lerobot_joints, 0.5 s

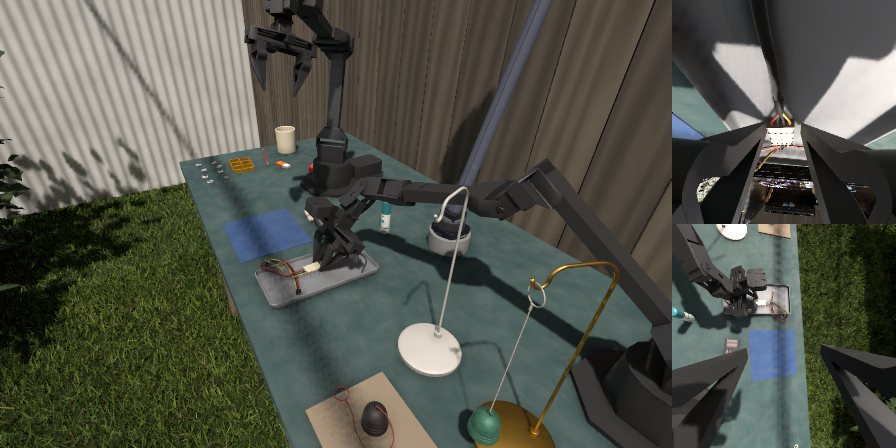R joints 39 -17 82 3 90 130, 312 -256 373, 30 30 -91, 95 -6 29, 66. L joints 76 53 53 -39 65 87, 324 -89 20, 61 -6 -79, 6 100 -3, 30. Camera 619 479 526, -44 -73 -53, -85 52 -1
{"right_j1.pos": 38.6, "right_j2.pos": -16.6, "right_j3.pos": 81.9, "right_j4.pos": 2.7, "right_j5.pos": 89.7, "right_j6.pos": 130.2, "right_grip.pos": 100, "left_j1.pos": 75.6, "left_j2.pos": 52.7, "left_j3.pos": 53.0, "left_j4.pos": -39.3, "left_j5.pos": 65.4, "left_j6.pos": 87.1, "left_grip.pos": 46}

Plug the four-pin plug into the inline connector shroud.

{"right_j1.pos": 38.6, "right_j2.pos": -16.6, "right_j3.pos": 81.9, "right_j4.pos": 2.7, "right_j5.pos": 89.7, "right_j6.pos": 130.2, "right_grip.pos": 100, "left_j1.pos": 75.6, "left_j2.pos": 52.5, "left_j3.pos": 52.3, "left_j4.pos": -38.7, "left_j5.pos": 66.3, "left_j6.pos": 86.1, "left_grip.pos": 58}
